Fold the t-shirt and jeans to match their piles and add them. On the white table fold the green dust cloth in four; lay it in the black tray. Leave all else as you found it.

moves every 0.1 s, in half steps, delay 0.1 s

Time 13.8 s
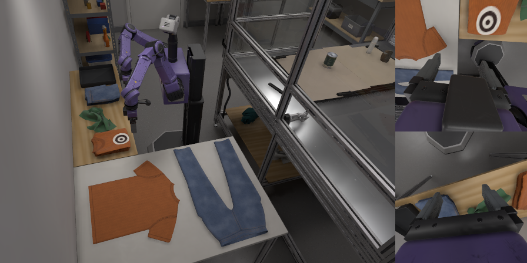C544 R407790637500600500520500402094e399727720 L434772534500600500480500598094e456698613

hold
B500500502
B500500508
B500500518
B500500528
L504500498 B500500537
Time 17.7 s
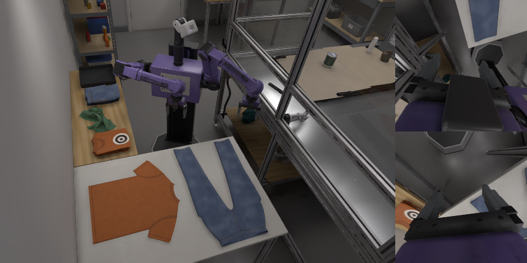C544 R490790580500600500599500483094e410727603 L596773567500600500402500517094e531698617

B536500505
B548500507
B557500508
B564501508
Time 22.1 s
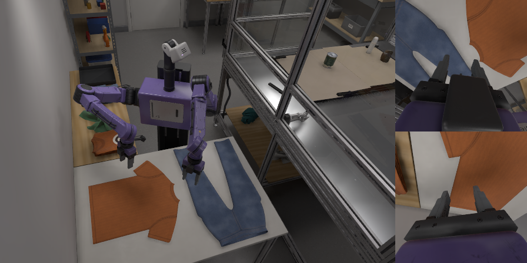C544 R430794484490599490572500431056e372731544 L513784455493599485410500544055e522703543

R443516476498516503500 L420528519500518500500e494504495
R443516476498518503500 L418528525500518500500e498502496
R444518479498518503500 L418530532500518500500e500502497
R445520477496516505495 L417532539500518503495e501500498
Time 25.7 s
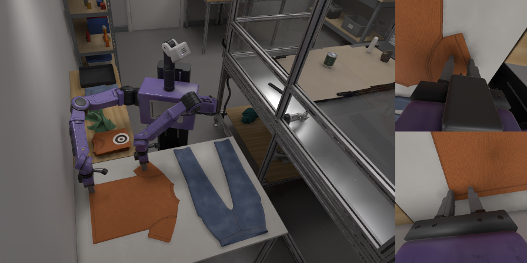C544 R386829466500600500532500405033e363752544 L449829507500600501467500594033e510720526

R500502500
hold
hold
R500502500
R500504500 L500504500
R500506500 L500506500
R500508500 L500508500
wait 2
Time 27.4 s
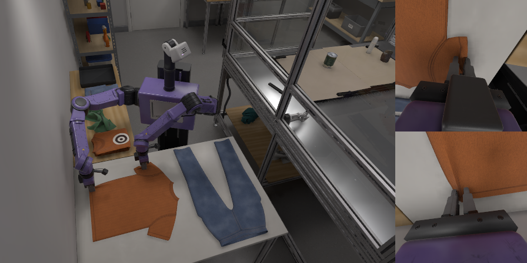C544 R386829466500600500533500405015e363752544 L449829507500600500467500594015e510720526

R500504500502500501495 L500504500501500498494
hold
hold
L501504498500500500500
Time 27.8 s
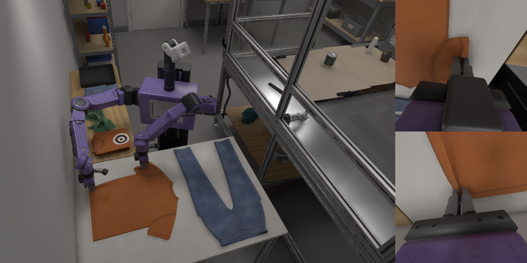C544 R386829466500600500533500405010e363752543 L449829507500600500467500594009e510720526

R500504500500500500496 L501504498500500500497
hold
hold
hold
hold
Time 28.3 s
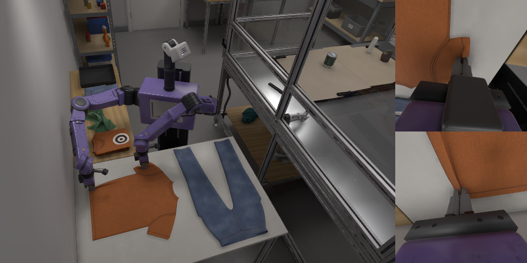C544 R386829466500600500532500405005e363752544 L449829507500600500467500594005e510720526

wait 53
Le508508489
Le526524467
L500504500e543542447
Le550556438
Le553566437
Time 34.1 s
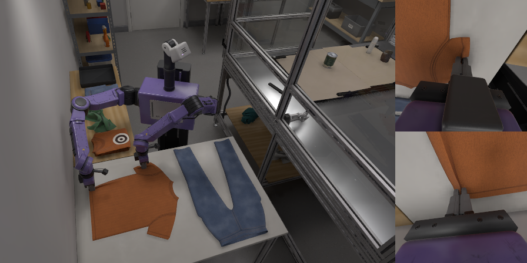C544 R386829466500600500532500405005e363752544 L449829507500600500467500594005e516726520

Le551574440
R499502502 L500502500e547580445
R495496511 L496494509e530556465
R490486525 L492486521e512524487
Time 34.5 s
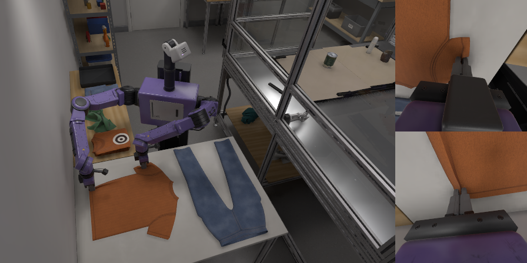C544 R386829466500600500533500405005e363752544 L449829507500600500467500595005e524737511

R487484538 L487484535e495496504
R486486547 L486486544e487488508
R488492548 L488492548e483488510
R488496548 L489496549e483488510
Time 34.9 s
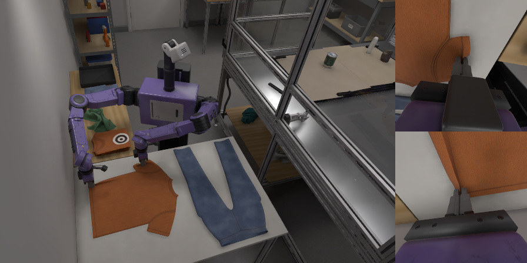C544 R384827471500600500533500405005e359751549 L447827512500600500467500594005e523737511

R489498549 L491498550e483488510
R492498551 L491498553e483488510
R493498554 L492498556e482488512
R492500559 L492500559e478488514
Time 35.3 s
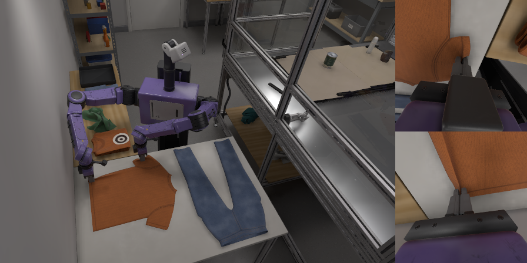C544 R382826480500600500533500405005e354751558 L445826521500600500467500594005e520734513

R493498561 L491500560e478488514
R493500564 L491500563e477488515
R494500567 L492498566e475488517
R492500566 L495500565e475488517
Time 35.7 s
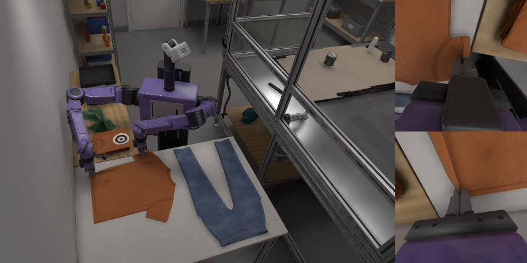C544 R381826491500600500533500405005e349753568 L443826531500600500467500594005e516732516

R496500549 L496500549
hold
hold
hold
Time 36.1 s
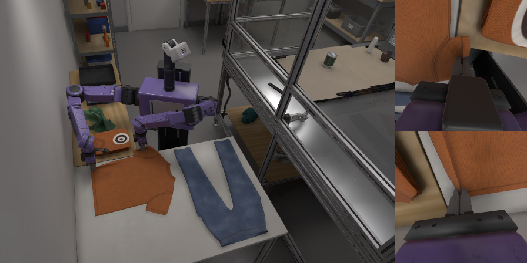C544 R380826498500600500532500405005e347755574 L443826539500600500467500594005e513731517

hold
hold
hold
hold
